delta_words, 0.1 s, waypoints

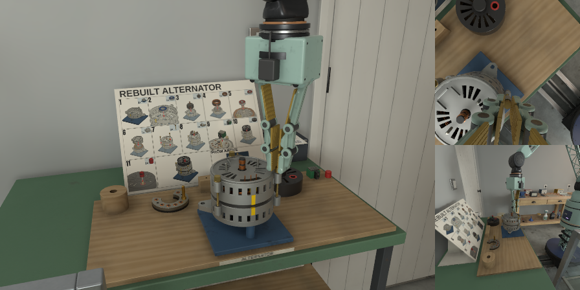R 119 286 656, 0 100 -1, 79 -1 -61, 11. Camera 470, -1 36 93, 100 2 0

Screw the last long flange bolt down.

R left 1 up 1 cw 11 close 11
